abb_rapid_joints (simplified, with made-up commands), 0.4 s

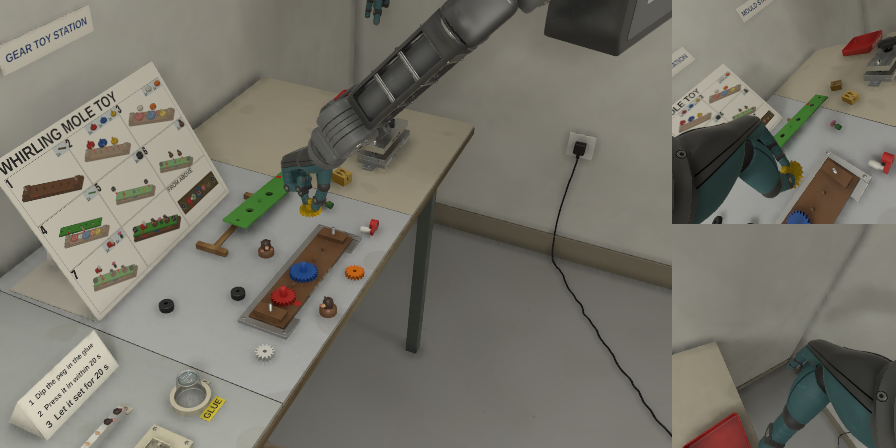R joints 81 17 -91 91 -125 88 -57, 561 25 201, -1 32 -95, 74 -64 -23, 72, tips 15 -12 123, 16 105 124, 6 44 75, -10 40 66. L joints 49 125 -101 111 -11 18 89, 219 620 121, 0 0 -100, -99 11 0, 2, tips 15 -34 124, 16 -58 125, 7 -44 67, -11 -41 60. Torso joints 385. Base. Camera -514 1403 862, 52 -61 -59, -75 -66 1
T_ROB_R: MoveAbsJ [81.4,16.7,-91.1,91.5,-125.2,87.8,-56.7], v10, fine, tool0;
T_ROB_R: g_MoveTo 72.0;
T_ROB_R: Set_thumb [15.1,-12.3,123.0];
T_ROB_R: Set_index [15.5,105.5,123.8];
T_ROB_R: Set_middle [5.9,43.9,74.7];
T_ROB_R: Set_ring [-10.2,40.0,66.1];
T_ROB_L: MoveAbsJ [48.9,125.4,-101.2,110.7,-10.8,17.7,89.0], v10, fine, tool0;
T_ROB_L: g_MoveTo 2.5;
T_ROB_L: Set_thumb [15.4,-33.7,123.6];
T_ROB_L: Set_index [16.1,-58.5,125.0];
T_ROB_L: Set_middle [6.6,-43.8,66.9];
T_ROB_L: Set_ring [-10.5,-41.2,59.6];
Set_torso [384.7];
Set_base [0.0,0.0,0.0];

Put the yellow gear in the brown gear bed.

T_ROB_R: g_MoveTo 71.9;
T_ROB_R: Set_thumb [14.9,-12.0,123.1];
T_ROB_R: Set_index [15.7,105.6,124.2];
T_ROB_R: Set_middle [5.9,43.9,74.6];
T_ROB_R: Set_ring [-10.2,40.2,66.5];
T_ROB_L: MoveAbsJ [53.6,123.3,-107.7,110.5,-11.0,16.9,83.7], v100, fine, tool0;
T_ROB_L: g_MoveTo 0.0;
T_ROB_L: Set_thumb [16.0,-38.3,122.3];
T_ROB_L: Set_index [16.7,-54.1,123.7];
T_ROB_L: Set_middle [6.5,-43.8,66.7];
T_ROB_L: Set_ring [-10.6,-41.3,59.6];
Set_base [-0.2,-0.1,0.0];
